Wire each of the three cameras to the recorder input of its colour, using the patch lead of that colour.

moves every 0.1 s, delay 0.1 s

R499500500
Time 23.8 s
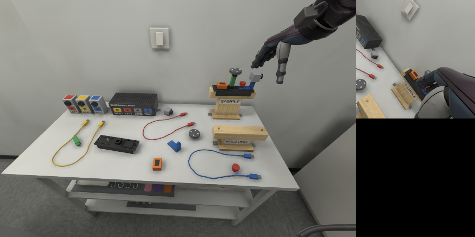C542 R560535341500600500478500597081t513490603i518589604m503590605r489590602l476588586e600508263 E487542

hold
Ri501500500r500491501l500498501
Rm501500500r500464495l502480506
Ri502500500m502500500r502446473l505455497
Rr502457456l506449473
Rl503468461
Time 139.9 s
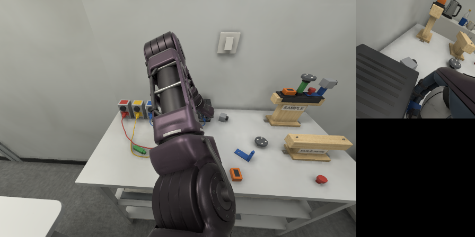C541 R537616390499596527599505488010t509526604i519548605m506549605r492536547l481535542e493523340 E425541

Rt506537479m498482489
hold
hold
R498500499500499500500t502521493i498489496m500491496
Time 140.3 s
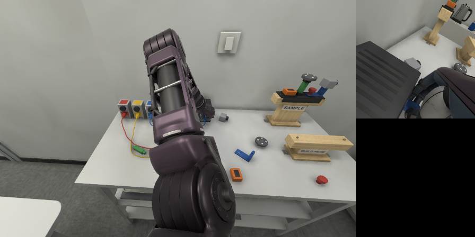C541 R537616389496597526600505496010t511526604i520548606m505548605r492536547l481535542e493522339 E425541

Rt501500500i500499500m501500500
R499499499t500498500i500502500m501502500
R499498499t500496500i500504500m500504500
R499495498501500500500t500491499i500511499m500510499r500500501l500500501
R499492495t501483500i501518499m500519499r500497503l501499504
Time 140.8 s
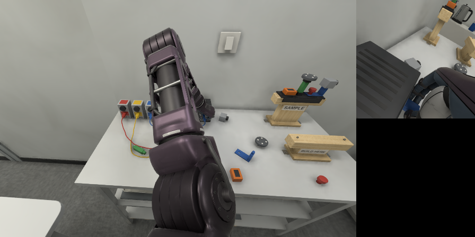C541 R537615389496597525600505497016t511523604i520551606m506551606r492536547l481535542e493522339 E425541

R499487488503500500500t501488500i500517499m500515500r500499504
R499484482504500500500i500509500r500499506l501498503
R498483477505500499500t501499500r500499505l500499503
R499486475505500499500r500499504l500500503
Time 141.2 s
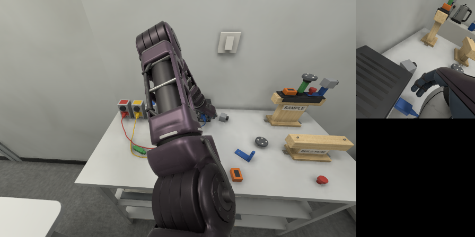C541 R536611386495596529600506497047t512509604i520569605m506568605r492535551l482533546e489518336 E425541

R499490478505500500500r500500502
R499494484504500500500r500500501
R499497491t500501500l500500501
hold
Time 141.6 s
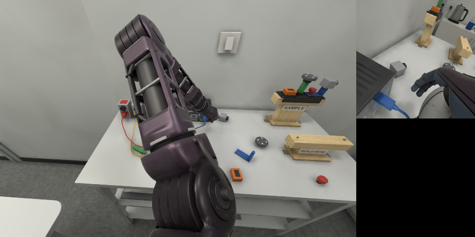C541 R536607378496594535600505497047t512509604i520569605m506569605r492534555l482533549e480516332 E425541

hold
hold
R500495495500500499500t500488500i500511500m500512500
R499489490t500479499i500518500m500521500
R499479482500501498500
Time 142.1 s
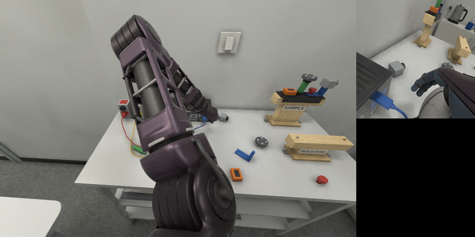C541 R536607377496594535600505497051t512508604i520572606m506571606r492534555l482533550e479516332 E425541

R498472475500501498500i500509498
R498468471500501498500
R498468472500501498500
R499474477
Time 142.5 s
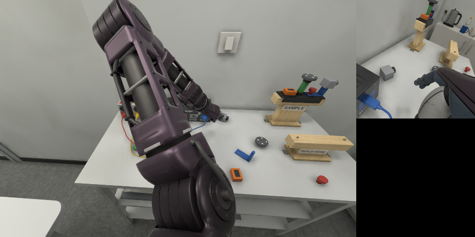C541 R536597369499594535600502497081t512489603i520586605m506589605r492534555l482533550e475508325 E425541

R499483484499501498500
R499492492
hold
R500499499
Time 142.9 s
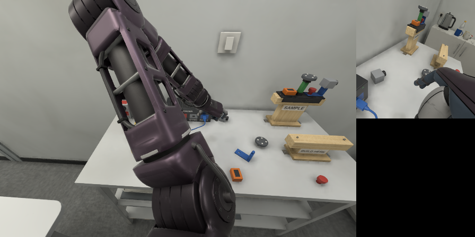C541 R535590362501594535600500496081t512489603i520585606m506590605r492534555l482533550e473502318 E425541

hold
hold
hold
hold
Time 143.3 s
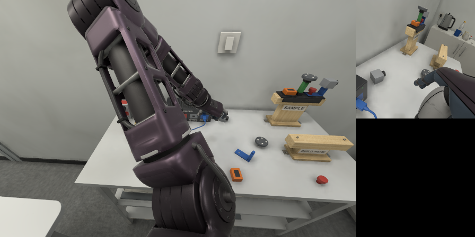C541 R535589362502594535600500495081t512489603i520585606m506590605r492534555l482533550e474501318 E425541

hold
hold
hold
hold
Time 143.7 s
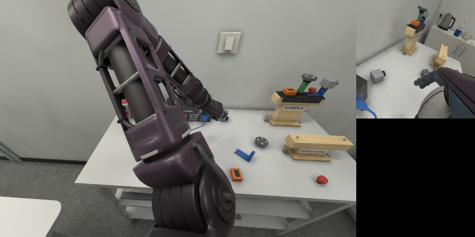C541 R535589362502594535600500495081t512489603i520585606m506590605r492534555l482533550e474501318 E425541

done
